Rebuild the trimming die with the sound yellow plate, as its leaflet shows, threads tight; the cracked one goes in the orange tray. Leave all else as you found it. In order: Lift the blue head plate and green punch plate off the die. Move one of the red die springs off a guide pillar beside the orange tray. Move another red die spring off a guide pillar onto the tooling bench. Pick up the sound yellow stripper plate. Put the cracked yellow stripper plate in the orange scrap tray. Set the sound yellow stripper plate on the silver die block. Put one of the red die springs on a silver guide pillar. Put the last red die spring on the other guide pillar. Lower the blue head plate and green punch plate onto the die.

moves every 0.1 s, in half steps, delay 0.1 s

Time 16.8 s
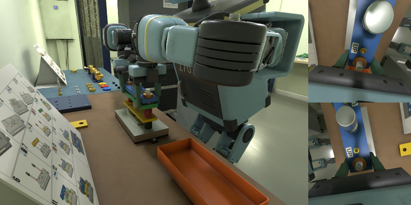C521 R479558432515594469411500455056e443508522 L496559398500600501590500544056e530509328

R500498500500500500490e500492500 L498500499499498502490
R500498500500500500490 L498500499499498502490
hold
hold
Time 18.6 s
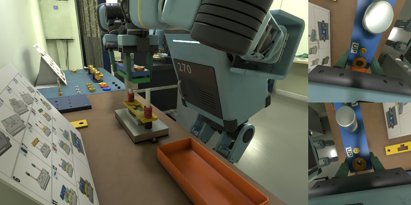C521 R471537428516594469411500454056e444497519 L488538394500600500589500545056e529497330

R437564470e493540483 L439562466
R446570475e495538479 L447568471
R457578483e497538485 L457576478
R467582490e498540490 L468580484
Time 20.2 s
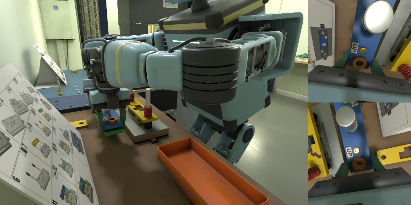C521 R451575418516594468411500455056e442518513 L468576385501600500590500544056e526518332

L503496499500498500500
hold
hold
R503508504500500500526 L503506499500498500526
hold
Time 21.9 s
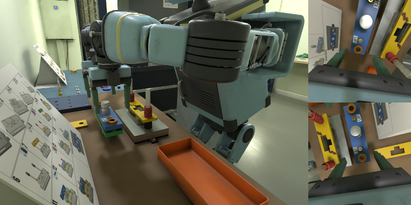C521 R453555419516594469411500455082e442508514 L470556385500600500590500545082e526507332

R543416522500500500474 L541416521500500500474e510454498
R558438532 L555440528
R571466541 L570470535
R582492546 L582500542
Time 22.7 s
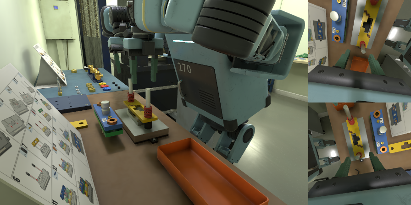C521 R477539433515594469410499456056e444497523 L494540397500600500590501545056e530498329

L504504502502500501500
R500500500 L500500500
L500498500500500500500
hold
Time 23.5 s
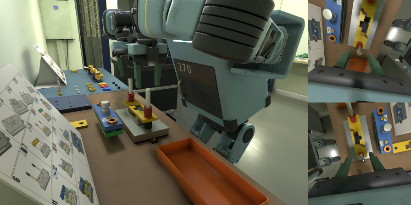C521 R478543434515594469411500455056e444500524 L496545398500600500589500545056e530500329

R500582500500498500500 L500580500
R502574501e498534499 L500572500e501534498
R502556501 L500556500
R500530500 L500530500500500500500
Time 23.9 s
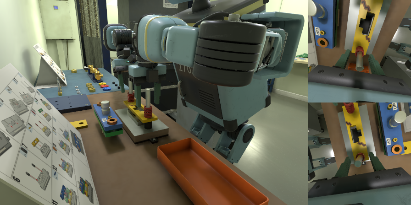C521 R478561434516594469411500455056e443509524 L496562398500600500590500545056e530510328

hold
L500500500
hold
R500500500500500500460 L500500500500500500460
R500500500500500500460 L500500500500500500460
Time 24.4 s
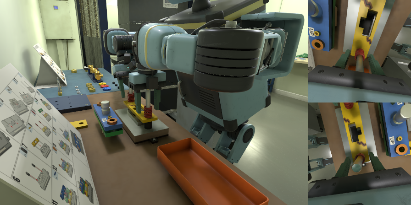C521 R479564434516594469411500455056e443510524 L496565398500600500590500545056e530511328

R500500500500500500460 L500500500500500500460
R500500500500500500461 L500500500500500500464
hold
hold
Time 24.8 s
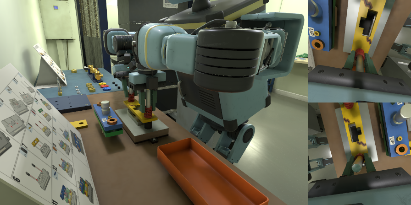C521 R479564434516594469411500455028e443510524 L496565398500600500590500545028e530511328

R500494500 L500494500
R500470500 L500470500
R500440500 L500440500
R500420500 L500420500
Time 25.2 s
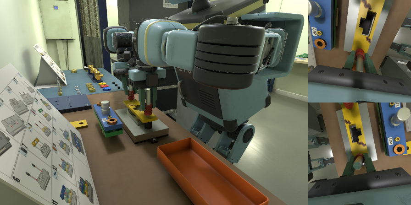C521 R478557434516594469411500455028e443507524 L496558398500600500590500545028e530508328

R500414500 L502414501
R501414498e505450496 L500414500
R500414500 L500414500
R494418508 L505418494e510450503
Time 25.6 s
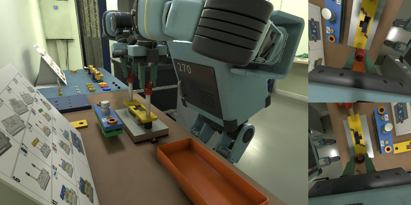C521 R479541434516594469411500455028e444499524 L496542398500600500589500545028e530500329

R486428518 L511428483e525444495
R476462535 L518462464e548456475
R466500550 L526500448
R458536557 L529536438
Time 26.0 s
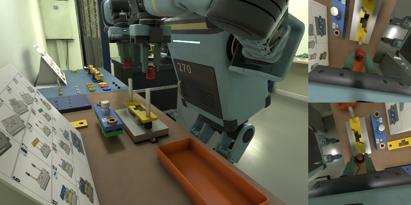C521 R475529439516594469411500455028e446494528 L499530392500600500589500545028e536490327

R460564556 L529566438
R468586544 L525584450
R477596531 L518594464
R484602523e513540531 L513602475e530552481
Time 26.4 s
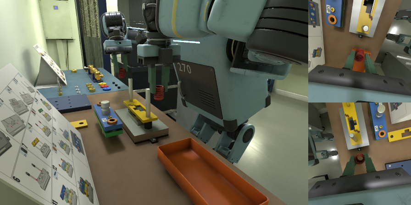C521 R467544450516594469411500455028e450503542 L505545381500600500589500545028e548499318

R489604517e511536523 L507604481e525550486
R495604511 L506604488
R496600507 L504600493
R498584504 L502584496
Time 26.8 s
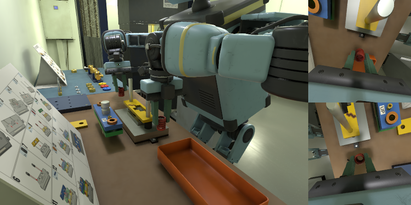C521 R465567453516594469411500454028e452512547 L507568377500600500590500544028e553511315

R499564502 L501562498500500500500
R499534502 L501534498
hold
R500498500
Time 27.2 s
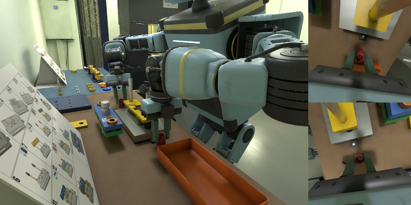C521 R464578453516594469411500455028e453518548 L507579377500600500590500544028e554518315

hold
R501502498 L500502500
R502510501 L499510502
R502518501502500501500 L499518502498500499500
R500520500 L499518502
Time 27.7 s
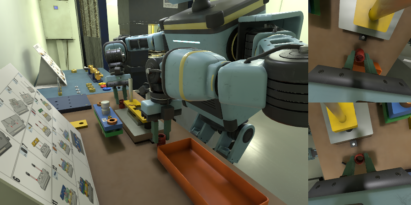C521 R465580453516594469411500455028e453519548 L507581377500600500590500544028e554519315

R500516500 L500516500
R500508500
hold
hold
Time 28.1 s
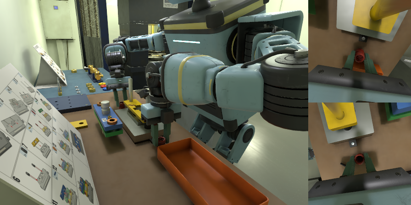C521 R465582453515594469411500455028e453520547 L507583377500600500590500544028e553520316

R500504500500500500522 L500504500500500500522
hold
hold
hold
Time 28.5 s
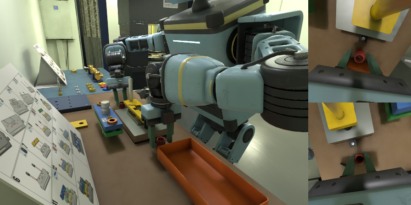C521 R465582453515594469411500455028e453520547 L507584377500600500590500544050e553521316

hold
hold
R500492500 L500490500
R500478500e498484499 L500478500
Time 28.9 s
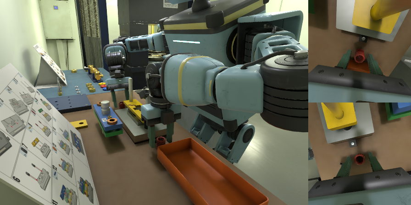C521 R465582453515594469411500455050e453520547 L507584377500600500590500544050e553521316

R496458495502498501500 L499454502
R488436489501492503500 L496426507
R477434479501482507500 L491410518
R468448470502472510500 L484412532
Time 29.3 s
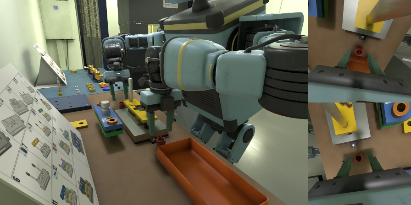C521 R463572452515594470413498451050e452516546 L506571378500600500590500545050e552516316

R460466464503468513526 L474428552500500500533
R456480462503468513500 L465452570
R458490463503466513500 L458476582
R458494463503466513500e482488451 L456498587e413492561
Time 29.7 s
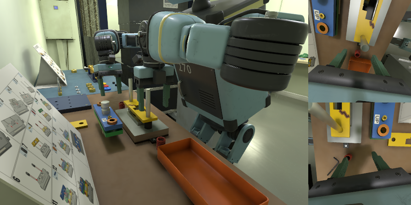C521 R454565444513596475428492431076e447513537 L500557391500600499590500544081e540508322

R459496461503466513500 L455512589502500501500e419498566
R459500461503466513500 L455516589e424504569
R460504464503466511500 L459518580e437508567
R458506463503466511500 L467520564
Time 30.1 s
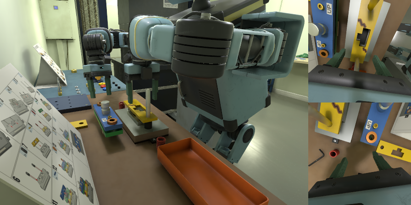C521 R446565436510598481449488415076e444511525 L490560410500600500590500544083e521508336

R458506463503466511500 L479516541
R460510464504466509500 L494512517
R459506461504466509500
R459508461504466509500
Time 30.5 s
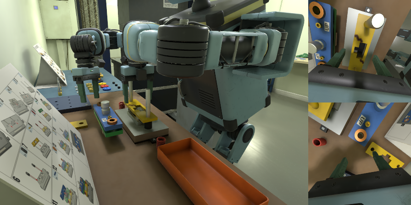C521 R436566427508599486474488404076e442511514 L487563418500600500590500545083e514510345

R458508463504466509500
R458508463504466509500
R458508463505466507500
R458508463505464507500
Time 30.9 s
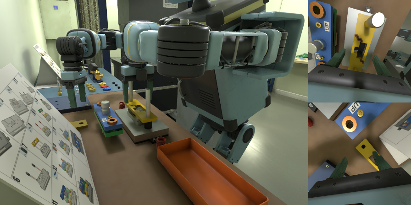C521 R427568419505599491500491400076e442511502 L487563417500600500590500544083e514510345

R458510463505464507500
R458512463506466505500
R458516463506466505500
R460522464504466505500
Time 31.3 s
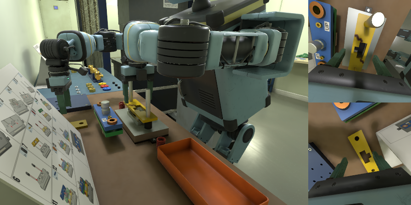C521 R418570411503600496526496404076e444512487 L487563417500600500590500544083e514510345

R466530469504470505500
R476536477504478505500
R487530486503488504500
R494516495
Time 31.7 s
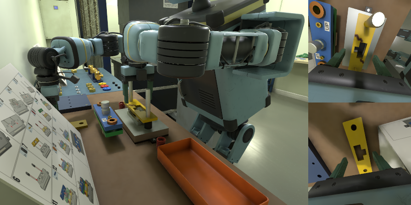C521 R412577405500600500545500411076e448515474 L487563417500600500590500544083e514510345

hold
hold
hold
R500520500 L500520500
R501538498 L500540500
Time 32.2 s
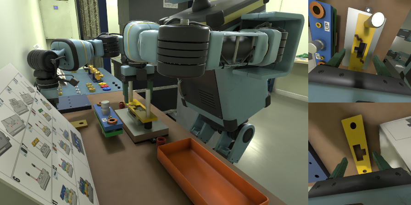C521 R412578404500600500545500411076e449516472 L487563417500600500590500544083e514510345

R503544499 L500546500
R501536498 L500538500
R502522501 L502522501
hold
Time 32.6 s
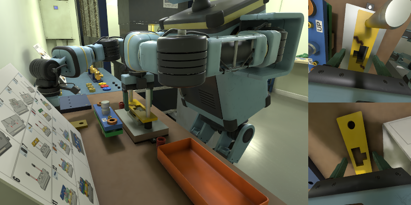C521 R412586404500600500545500411076e450520471 L487571417500600500590500544083e515515345

L500500500
hold
R501500498498498499460 L500500500500500500460
R501500498500498500460 L500500500500500500460
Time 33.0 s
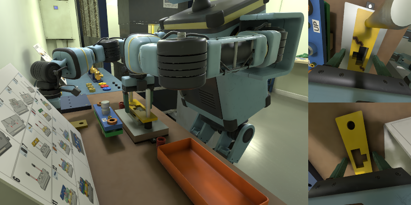C521 R412587404500600500545500411076e450521471 L487572418500600500590500544083e515515345

R500500500500500500460 L500500500500500500460
R500500500500500500460 L500500500500500500460
R500500500500500500490 L500500500500500500490
R500500500500500500490 L500500500500500500490
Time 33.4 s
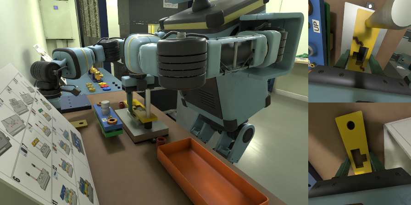C521 R412587404500600500546500411056e450521471 L487572418500600500590500544056e515515345

R500498500500500500490 L500496500500500500490
R500488500 L500476500
R500472500 L500452500
R504434502500504500500 L500432500
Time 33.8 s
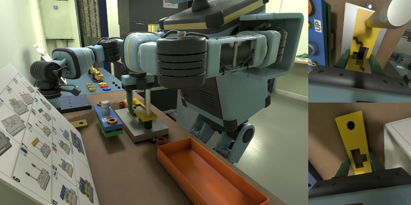C521 R412587404500600500546500411056e450521471 L487569417500600501590500544056e515515345

R511404505500510500500 L502420501e501454498
R520390510499520502500 L502418501e500452500
R530400515500528500500 L501422503e502454501
R537420521500534500500 L501426503e501460503
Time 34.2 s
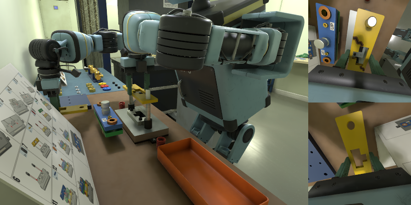C521 R415567406499600500536500407056e447512476 L487554417500600500590500544056e515506345

R540436523498536499500e489462544 L503424499502500501500e504458500
R544458524498538499500e490472542 L512430486e514464489
R540462523500538500500e493476537 L518434469e526466475
R543472522501538498500e493484532 L536456442e544484453
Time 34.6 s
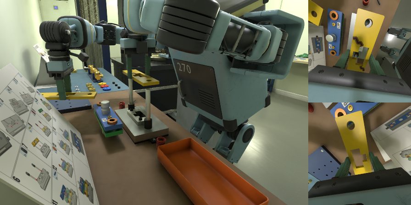C521 R423556411499600499509499400056e444504485 L488538415500600501590500544056e516497344

R543476522500538500500e495486531 L548478419500502500500e567484431
R543478522500538500500e496486529 L555494409e586480423
R543480522500538500500e497488528 L558506408e592498426
R545482521500536500500e499488524 L557512410e592518430
